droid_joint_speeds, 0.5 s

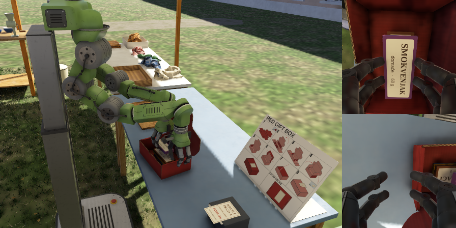R joints 30 -30 73 61 47 -130 -83, 394 -382 125, 0 0 -100, -17 99 0, 36, tips 18 -26 146, 18 26 147, -18 26 147, -18 -26 146. L joints -53 12 51 30 38 -114 -79, 382 -206 98, -1 2 -100, 98 18 -1, 47, tips 18 32 146, 18 -31 146, -18 -31 146, -18 31 146. Torso joints 779. Base. Camera 2 -1298 848, 32 84 -45, 94 -34 3

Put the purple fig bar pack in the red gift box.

[0.00, 0.00, 0.00, 0.00, 0.00, 0.00, 0.00, 0.71, 0.000, 0.000, 0.000, 0.000, 0.000, 0.000, 0.000, 0.000, 0.000, 0.000, 0.000, 0.000, -0.01, 0.13, -0.24, -0.06, -0.12, 0.24, -0.11, 0.75, 0.000, 0.000, 0.000, 0.000, 0.000, 0.000, 0.000, 0.000, 0.000, 0.000, 0.000, 0.000, 0.000, 0.000, 0.000, 0.000]
